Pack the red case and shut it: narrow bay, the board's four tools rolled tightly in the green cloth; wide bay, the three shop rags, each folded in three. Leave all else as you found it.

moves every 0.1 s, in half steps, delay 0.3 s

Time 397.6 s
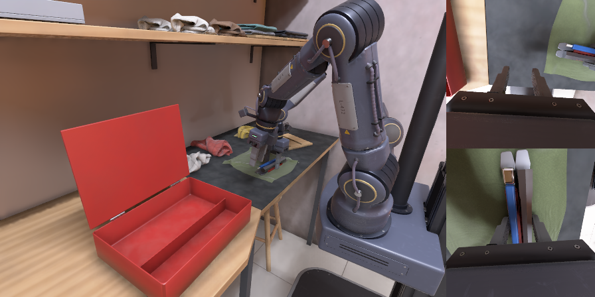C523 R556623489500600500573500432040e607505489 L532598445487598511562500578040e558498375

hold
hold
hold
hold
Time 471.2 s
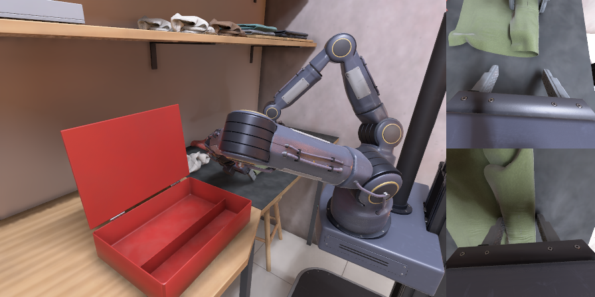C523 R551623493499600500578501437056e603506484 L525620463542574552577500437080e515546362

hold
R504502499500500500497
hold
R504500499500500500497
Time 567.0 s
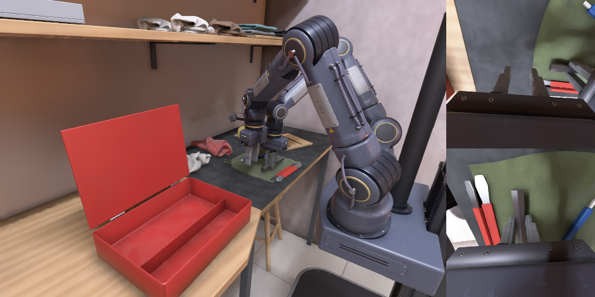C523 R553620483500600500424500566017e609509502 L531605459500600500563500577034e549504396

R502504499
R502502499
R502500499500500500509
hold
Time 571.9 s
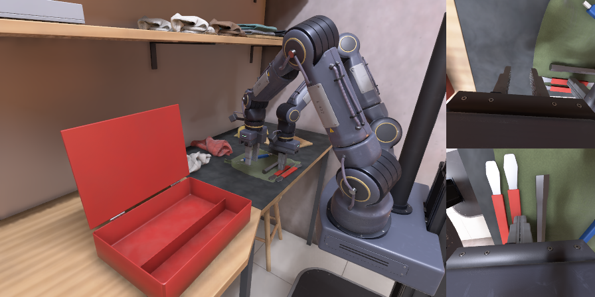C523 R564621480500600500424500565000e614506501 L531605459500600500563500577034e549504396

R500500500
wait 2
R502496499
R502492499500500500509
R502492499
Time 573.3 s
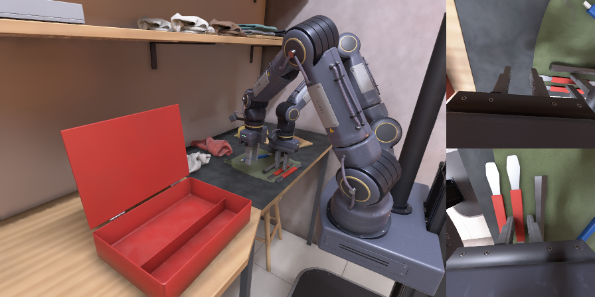C523 R564620480500600500424500566023e615506501 L531605459500600500563500577034e549504396

R502506499
R502508499
R502508499
R502508499
R502510499500500500496
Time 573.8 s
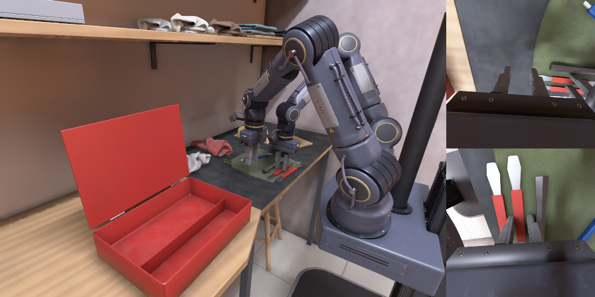C523 R564621480500600500424500565023e614506501 L531605459500600500563500577034e549504396

hold
R503502501
hold
R502500499501500502496
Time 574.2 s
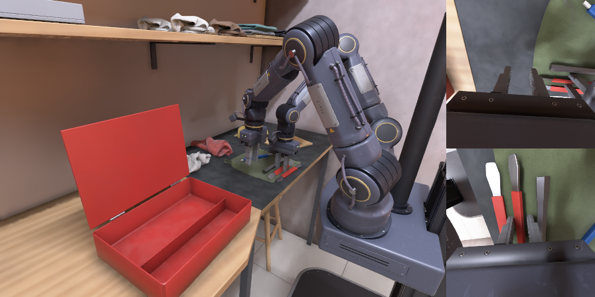C523 R564623480500600500424501565023e613507501 L531605459500600500563500577034e549504396

hold
R502498499500500500496
hold
hold
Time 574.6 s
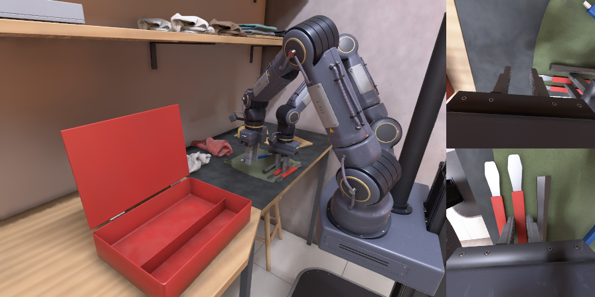C523 R564623480500600500424500565020e613507501 L531605459500600500563500577034e549504396

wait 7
R502490499
R502480499
R502474499
R500474500
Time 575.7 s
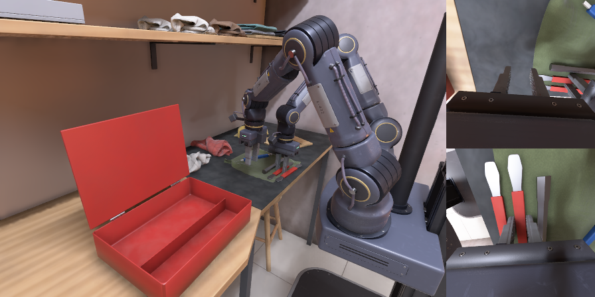C523 R564623480500600500424500565020e613507501 L531605459500600500563500577034e549504396

R496478505
R489482512
R481492525
R472498533
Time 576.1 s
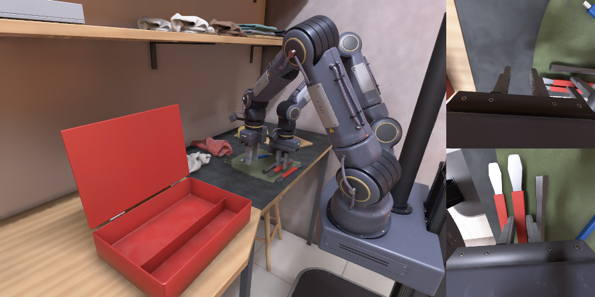C523 R564619480500600500424500565020e616505501 L531605459500600500563500577034e549504396

R468500538
R468498538501498502500
R470500537
R473502532
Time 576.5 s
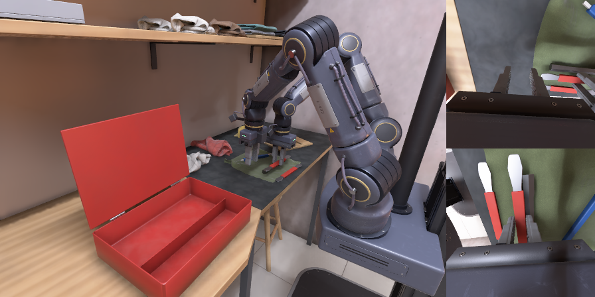C523 R560617484500600500424500565020e616506503 L531605459500600500563500577034e549504396

R485510520
R494516506
R500520500
R503520498
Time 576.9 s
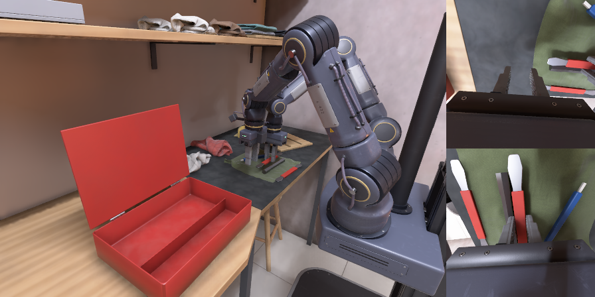C523 R553617492500600500424500565020e613509506 L531605459500600500563500577034e549504396

R502516499
R502508499
R502504499
R502504499
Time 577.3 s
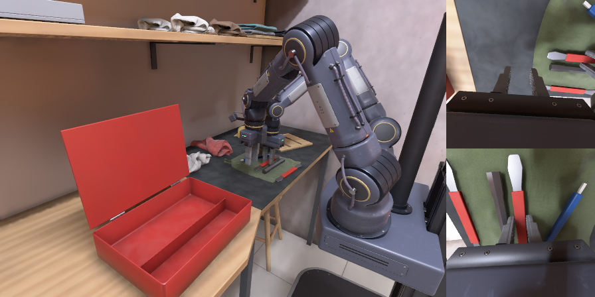C523 R553621493500600500424500565020e610511506 L531605459500600500563500577034e549504396

hold
hold
hold
R502498499500500500510
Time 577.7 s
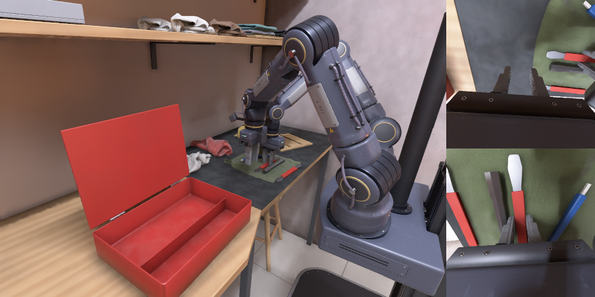C523 R553623493500600500424500565020e609511506 L531605459500600500563500577034e549504396

R500500500500500500504
hold
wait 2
R502498499
hold
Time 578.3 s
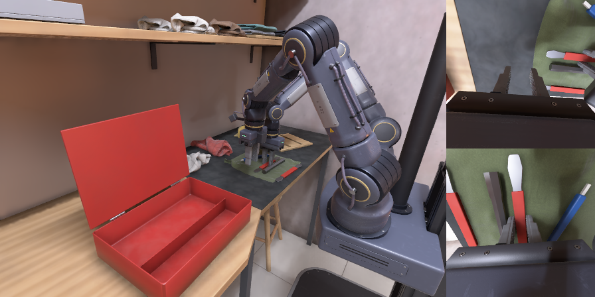C523 R552623493500600500424500565023e609512506 L531605459500600500563500577034e549504396

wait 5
R502490499
R502482499
R500478500
R502478499
R505480497
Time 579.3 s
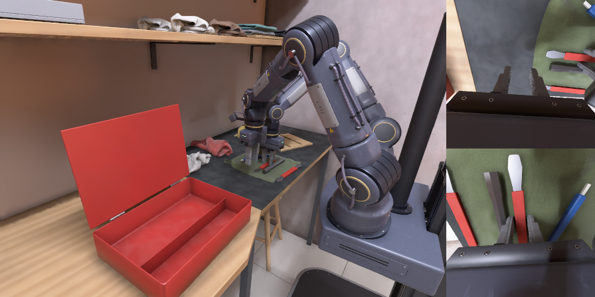C523 R553622493500600500424500565024e610511506 L531605459500600500563500577034e549504396

R511484491
R525490476
R539494462500500500503
R546498454
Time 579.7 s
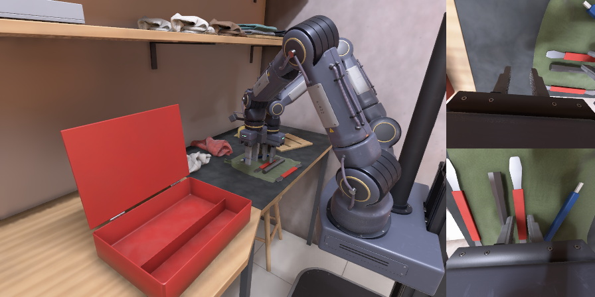C523 R553618493500600500424500565024e612510506 L531605459500600500563500577034e549504396

R546498454500502500500
R548500456
R546500457
R542502462499502498500
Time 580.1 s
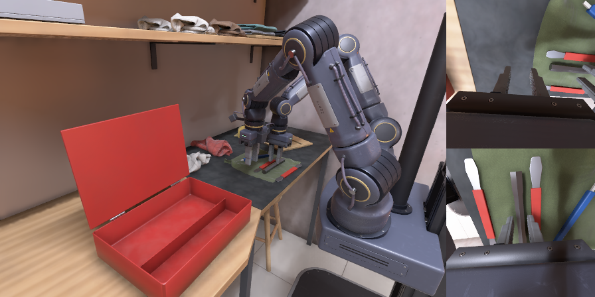C523 R559617486499600500424499565027e616506503 L531605459500600500563500577034e549504396

R534504468
R521510481
R509514492
R502516499
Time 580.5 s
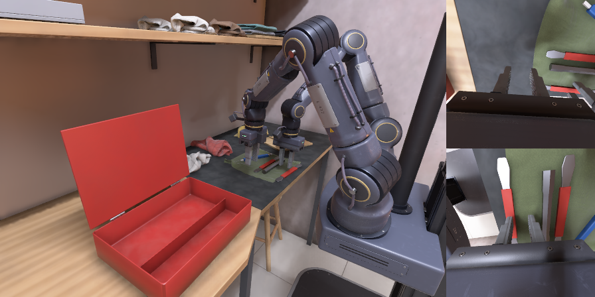C523 R569617478500600500425500566027e619503500 L531605459500600500563500577034e549504396

R502516499
R502516499
R502516499
R502510499
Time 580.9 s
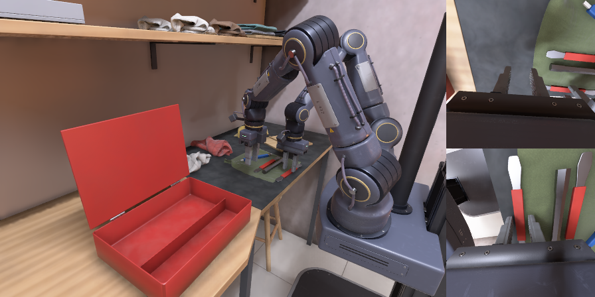C523 R571620475500600500425500566027e618503499 L531605459500600500563500577034e549504396

hold
hold
R500500500500500500496
hold
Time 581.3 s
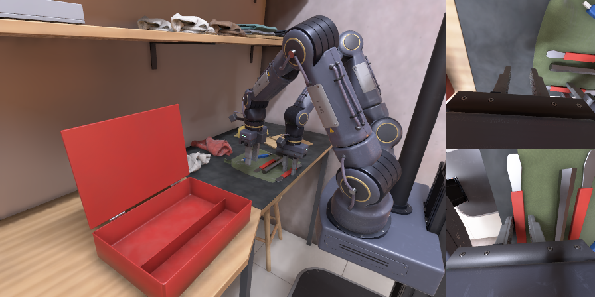C523 R571623475500600500425501566027e615504499 L531605459500600500563500577034e549504396

hold
hold
R502500499501500502496
hold
R502498499500500500497
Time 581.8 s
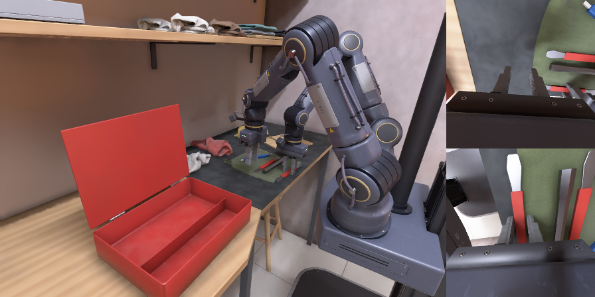C523 R571623475500600500425500566023e615504499 L531605459500600500563500577034e549504396

hold
R502500499500500500496
hold
hold
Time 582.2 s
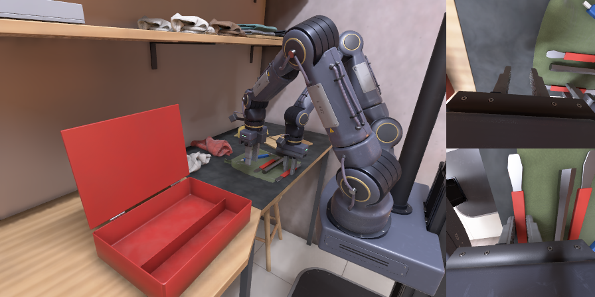C523 R571623475500600500425500566020e615504498 L531605459500600500563500577034e549504396

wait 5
R502488499
R502478499
R502472499
R500474500
R493478507
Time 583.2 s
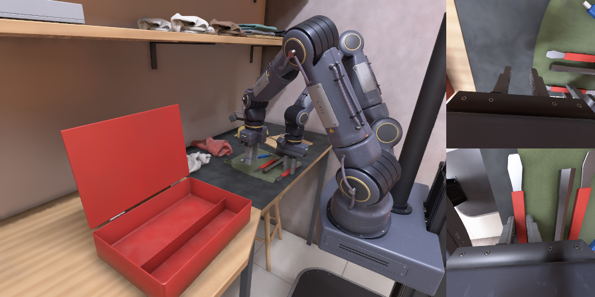C523 R571622475500600500425500566020e616504498 L530605459500600500563500577034e549504396

R484484516
R473490528
R466496535500498500500
R462500537
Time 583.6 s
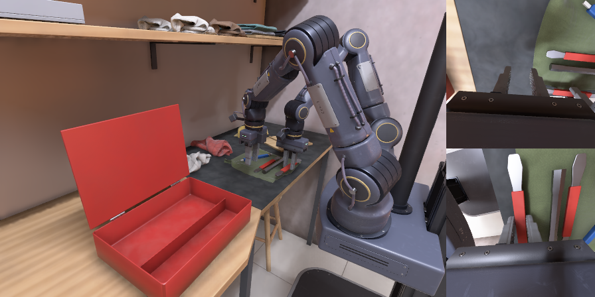C523 R570617476500600500425500566020e620503499 L531605459500600500563500577034e549504396

R461500536
R462498537
R464498536
R464498536500498500500
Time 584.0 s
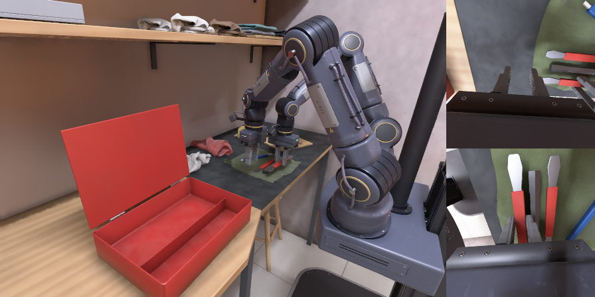C523 R563617484500600500424500565020e618505502 L530605459500600500563500577034e549504396

R466500532
R477506520
R492512506501500502500
R500516500
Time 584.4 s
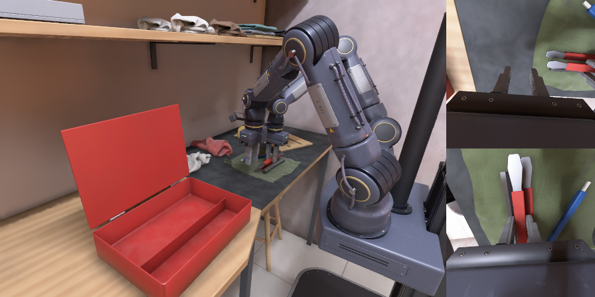C523 R555617491501600500424501565020e614508505 L531605459500600500563500577034e549504396

R502514499
R502508499
R502502499
hold
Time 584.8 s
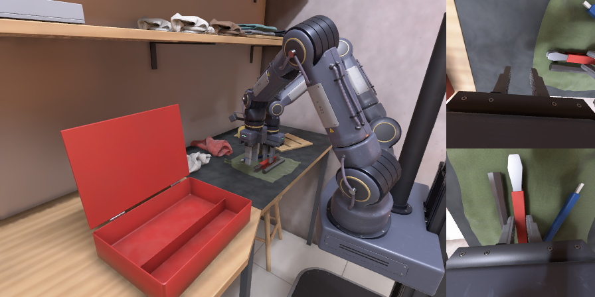C523 R552620493500600500424500565020e611510506 L531605459500600500563500577034e549504396

hold
R502500499
hold
R502502499
R502502499500500500510
R502500499500500500504
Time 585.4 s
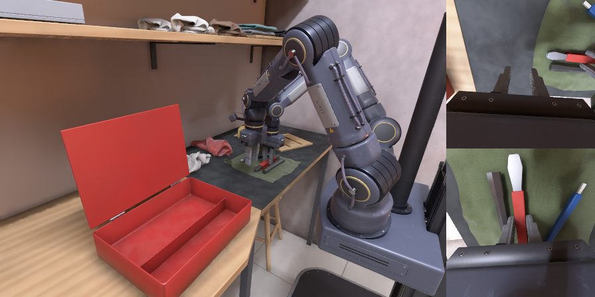C523 R552621493500600500424500565020e611511506 L531605459500600500563500577034e549504396

hold
hold
hold
hold
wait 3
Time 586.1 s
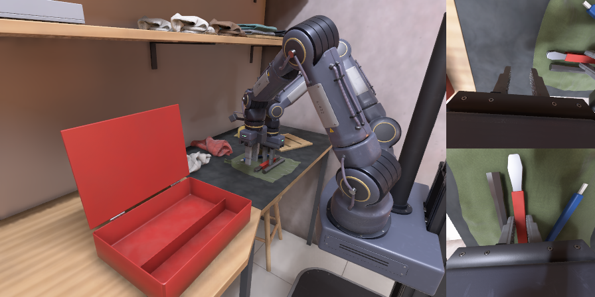C523 R553621493500600500424500565020e610511506 L531605459500600500563500577034e549504396

hold
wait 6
R502492499
R502484499
R500478500
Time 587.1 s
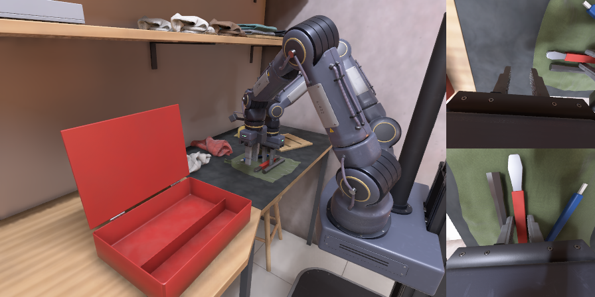C523 R553621493500600500424500565024e610511506 L531605459500600500563500577034e549504396

R500480500500502500500
R495486511500508500500
R487492523500516500500
R481498532500524500500
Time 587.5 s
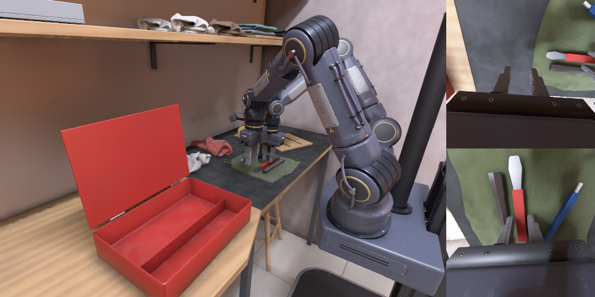C523 R552618493500600500424500565024e612510506 L531605459500600500563500577034e549504396

R477502537500528500500
R476502540500530500500
R476502540500530500500
R476502540500530500500
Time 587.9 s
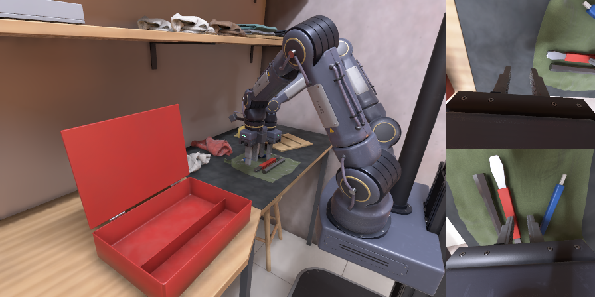C523 R549617498500600500433500574024e612510506 L531605459500600500563500577034e549504396

R479504536500528500500
R487508523501518502500
R494512509
R500514500
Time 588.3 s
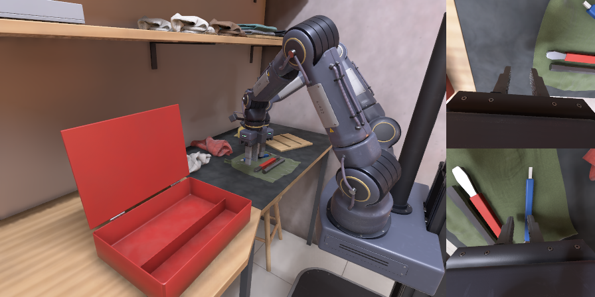C523 R544617507500600499450501587024e608513508 L531605459500600500563500577034e549504396

R500516500
R502518499
R502516499
hold
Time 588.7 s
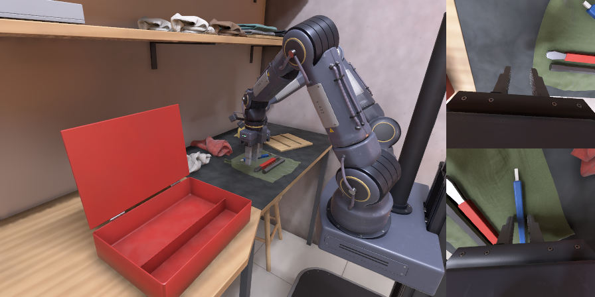C523 R542620509500600500455500589024e606515509 L531605459500600500563500577034e549504396

R503502501
hold
R502498499500500500496
hold
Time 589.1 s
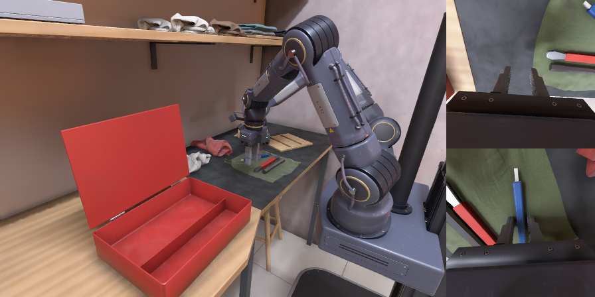C523 R542623509500600500455500589024e605516509 L531605459500600500563500577034e549504396

hold
hold
R502498499500500500496
hold
hold
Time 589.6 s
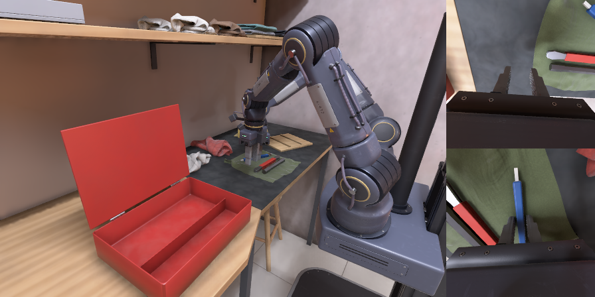C523 R542623509500600500455500589020e605516509 L531605459500600500563500577034e549504396

hold
R502500499500500500496
hold
R502500499500500500497
hold
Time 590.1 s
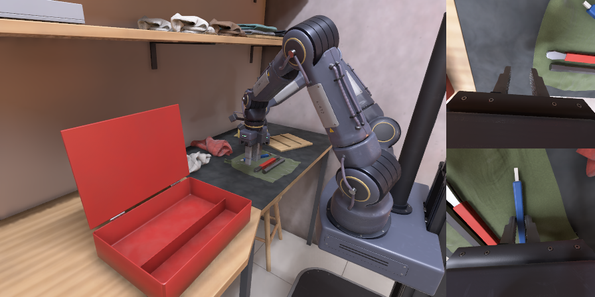C523 R543623509500600500455500589013e605516509 L531605459500600500563500577034e549504396

R502500499500500500497
R502500499500500500497
R502500499500500500497
R502500499500500500497
R502500499500500500497
R502500499500500500497
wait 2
R502488499
R502476499
R500468500
R502470496
R510478486500492500500
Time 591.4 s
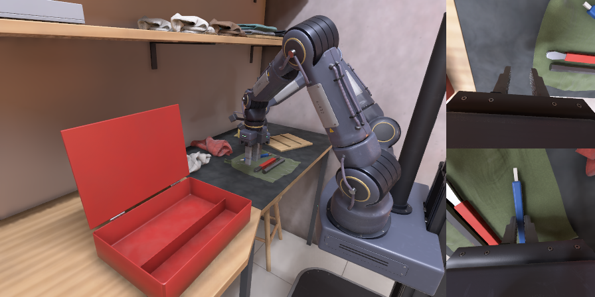C523 R543622509500600499455501589012e605516509 L531605459500600500563500577034e549504396

R517488472500482500500
R523494463500474500500
R527496458501468502500
R530498456500466500500
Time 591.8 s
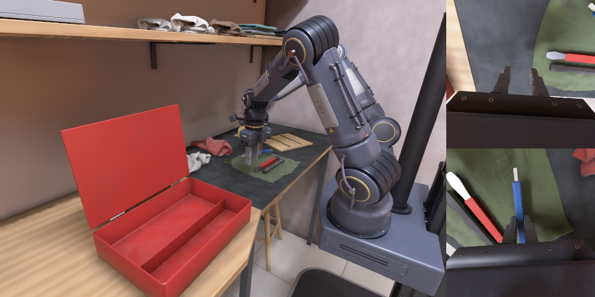C523 R544617507500600499452501588012e608513508 L531605459500600500563500577034e549504396

R529500454500468500500
R525500459500472500500
R523502466500476500500
R514506481
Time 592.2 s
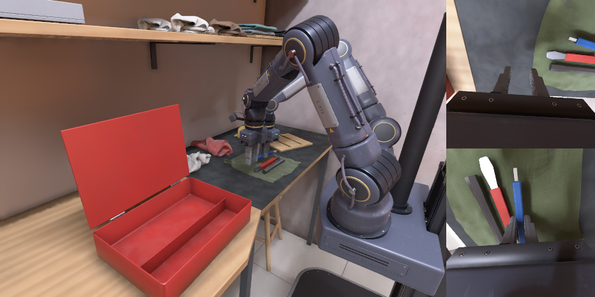C523 R549616499500600500433500575012e611511507 L531605459500600500563500577034e549504396

R506510491500496500500
hold
R502502499
hold
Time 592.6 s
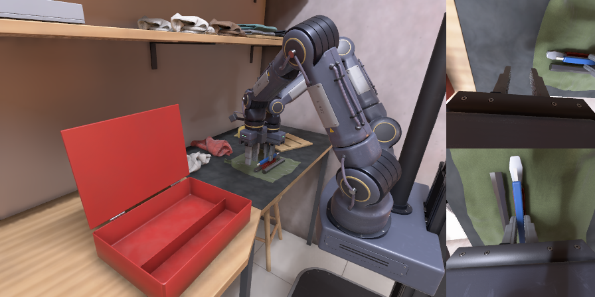C523 R553617493500600500424500565012e613509505 L531605459500600500563500577034e549504396

hold
R500500500
R502502499
R503502501
R503502501500500500510
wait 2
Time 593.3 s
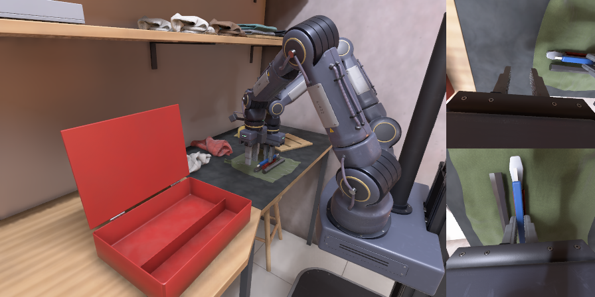C523 R553619493500600500424500565012e612510506 L531605459500600500563500577034e549504396

hold
hold
hold
hold
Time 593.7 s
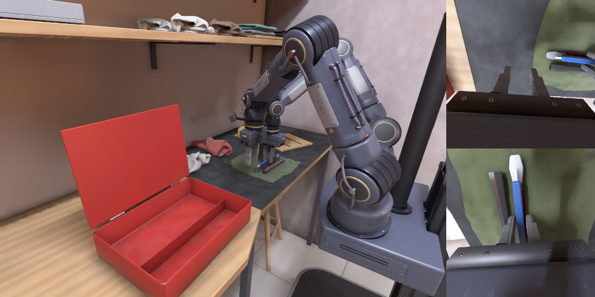C523 R553619493500600500424500565022e612510506 L531605459500600500563500577034e549504396

hold
R502498496500500500514
R504498495500500500528
R505498497
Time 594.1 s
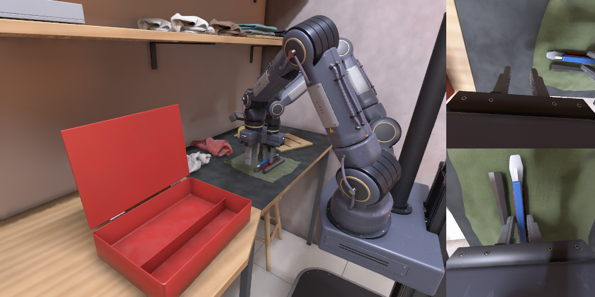C523 R553619493500600500424500565022e612510506 L531605459500600500563500577034e549504396

R505496497500500500533
R508498494
R509498492500500500512
R509498492
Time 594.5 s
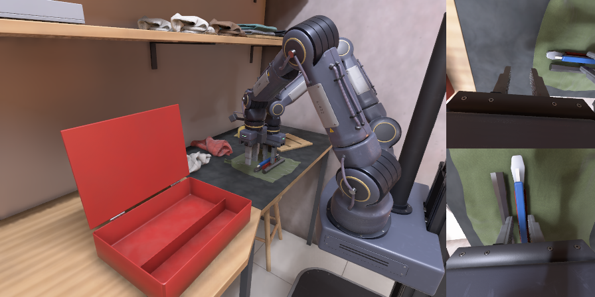C523 R553619492500600500424500565026e612510505 L531605459500600500563500577034e549504396

R509500492
R508504494
R503510498
R502512499
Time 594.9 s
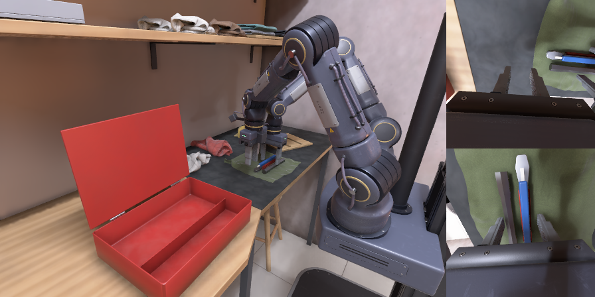C523 R555619491500600500424500565060e613509505 L531605459500600500563500577034e549504396

R502514499
R503512501
R502512499
hold
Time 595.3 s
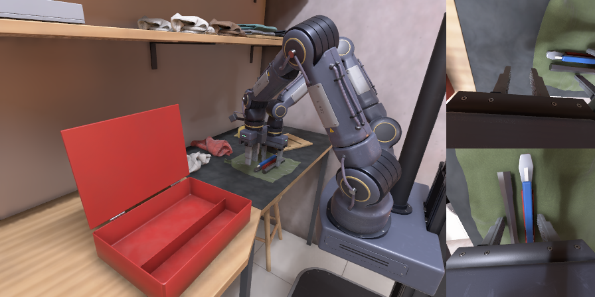C523 R555620491500600500424500565060e612509505 L531605459500600500563500577034e549504396

R502502499
hold
hold
R502498499501500502497
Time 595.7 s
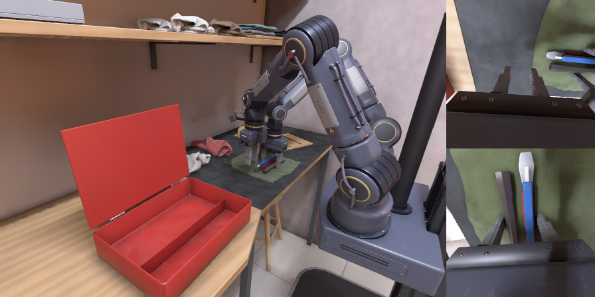C523 R555623491500600499424501565060e610510505 L531605459500600500563500577034e549504396

hold
R502498499500500500496
hold
R502500499500500500497
hold
